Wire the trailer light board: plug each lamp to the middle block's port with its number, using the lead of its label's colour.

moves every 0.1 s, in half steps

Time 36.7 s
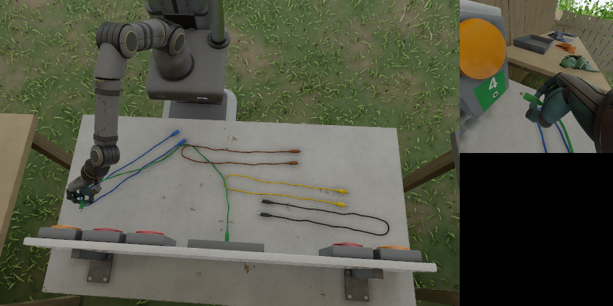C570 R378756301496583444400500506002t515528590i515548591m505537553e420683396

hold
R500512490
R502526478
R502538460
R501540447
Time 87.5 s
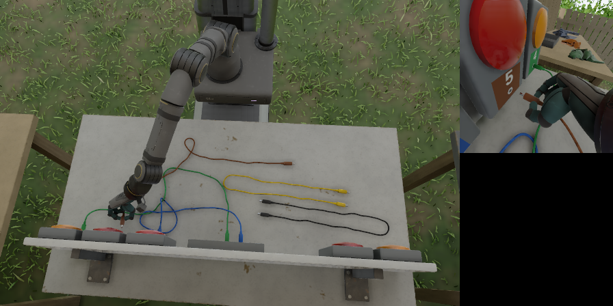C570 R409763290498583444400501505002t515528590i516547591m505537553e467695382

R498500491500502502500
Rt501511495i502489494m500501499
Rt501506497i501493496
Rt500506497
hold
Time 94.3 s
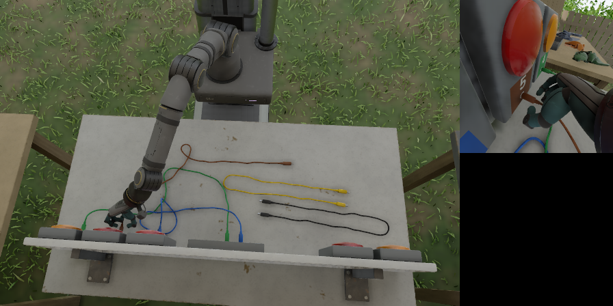C570 R411761285499582443400500501016t514519590i514559592m505537562e466697381

R612466549491452496500
R629478551491446494500e554414564
R637488550493444494500
R639496551495446495500
R639502551497448495500
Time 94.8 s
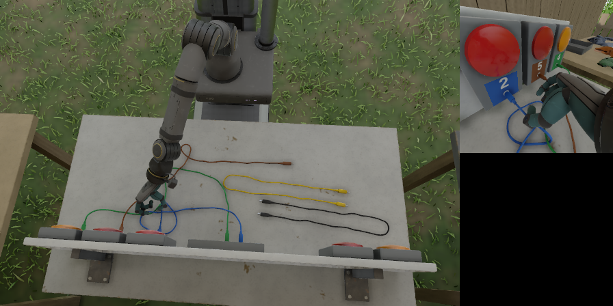C570 R438756295524578442407502464016t514520590i514559592m505537563e478679394

R640508553499450496500
R640510555498450498500
R638512556500450500500
R638514556502450500500
R635516558502452502500
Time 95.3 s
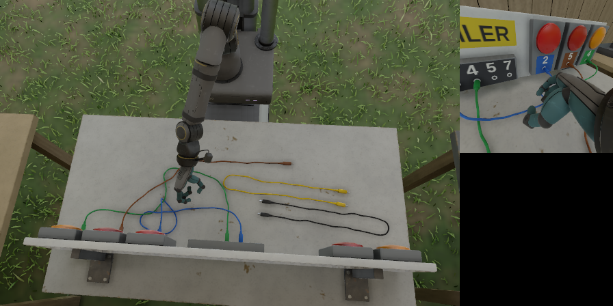C570 R468758307544578455426502433016t514520590i514559592m505537563e489673403

R635516560504452503500
R634518562503452505500
R636520562503452505500
R634524566503454507500
R633526568503454507500
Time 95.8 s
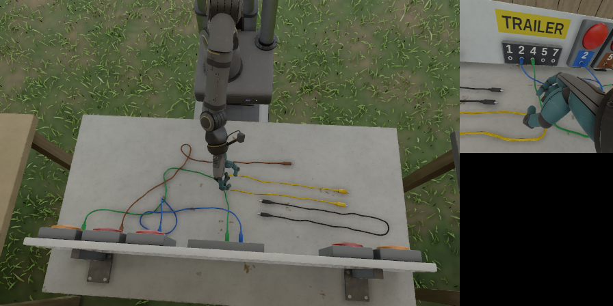C570 R498762321554580473454502411016t514520590i514559592m505537563e492670411

R631526569502454509500
R628530571502454509500
R627534571500454508500
R612538563500458508500
R586538548499468506500
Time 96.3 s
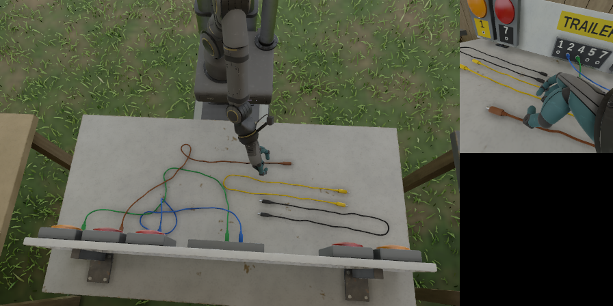C570 R524768336554584491483500402016t514520590i514559592m505537563e497669414

R553530531499480504500
R525518515
R509506506
hold
hold
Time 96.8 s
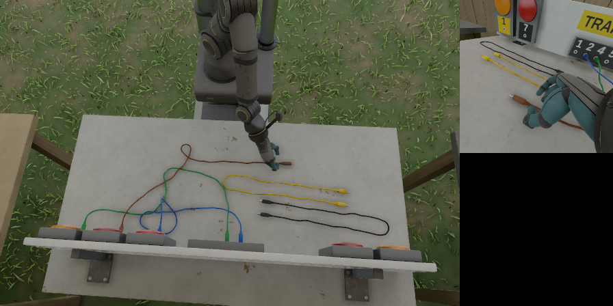C570 R533773341553585497494500400016t514520590i514559592m505537563e500671413

hold
R509506496
R522514492
R533526490
R535536491
R524534493
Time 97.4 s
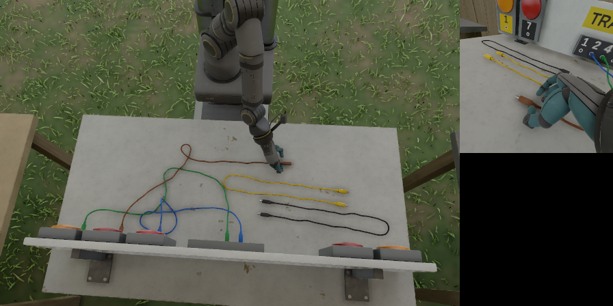C570 R538777340553585497494500400016t514520590i514559592m505537563e505673410

R513528497
Re507508487
R500506500
hold
hold
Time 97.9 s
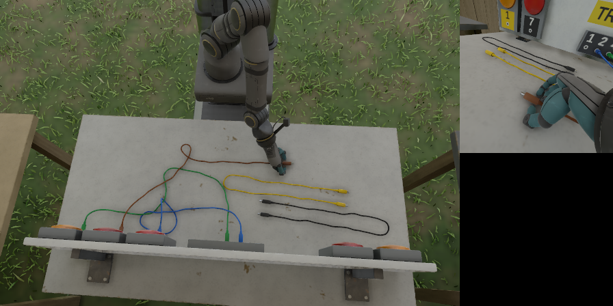C570 R540780339553585497494499400016t514520590i514559591m505536563e508675407

hold
hold
Rt501505500i501495500
hold
Ri500495500
